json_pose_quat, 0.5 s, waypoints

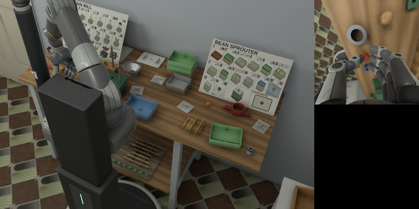R 364 501 68, 2 -6 -100, 98 -21 3, 12, tips 0 -18 175, 30 16 178, 0 17 178, -30 14 178. Base. Camera -669 -621 1282, 63 33 -70, 48 -87 2
{"arm": {"position": [0.364, 0.501, 0.068], "rotation": [0.030, 0.778, 0.627, -0.011], "gripper": 0.012, "thumb": [0.000, -0.018, 0.175], "index": [0.030, 0.016, 0.178], "middle": [0.000, 0.017, 0.178], "ring": [-0.030, 0.014, 0.178]}, "base": [0.000, 0.000, 0.000]}

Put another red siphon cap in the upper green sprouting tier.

{"arm": {"position": [0.440, 0.402, 0.131], "rotation": [0.006, 0.851, 0.525, -0.029], "gripper": 0.000, "thumb": [0.000, -0.017, 0.175], "index": [0.030, 0.015, 0.178], "middle": [0.000, 0.014, 0.177], "ring": [-0.030, 0.013, 0.177]}}
